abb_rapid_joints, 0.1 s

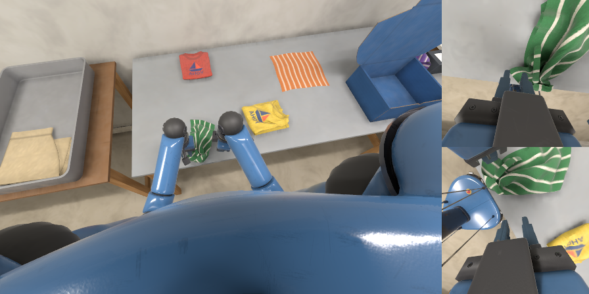R joints -23 -4 125 2 -112 -51, 391 -76 904, 14 10 -99, 96 -27 11, 30. L joints -22 1 108 0 -110 19, 409 80 844, -1 0 -100, -5 -100 0, 24. Torso joints 692. Base. Camera 88 -12 1594, 39 -8 -92, -20 -98 0
T_ROB_R: MoveAbsJ [-22.7,-3.8,125.0,2.3,-111.5,-51.0], vmax, fine, tool0;
T_ROB_R: g_MoveTo 29.7;
T_ROB_L: MoveAbsJ [-22.4,1.4,108.5,0.0,-110.2,19.4], vmax, fine, tool0;
T_ROB_L: g_MoveTo 24.3;
Set_torso [692.0];
Set_base [0.0,0.0,0.0];

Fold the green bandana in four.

T_ROB_L: MoveAbsJ [-22.7,1.0,106.5,0.0,-107.7,19.7], vmax, fine, tool0;
Set_base [0.1,0.1,0.0];
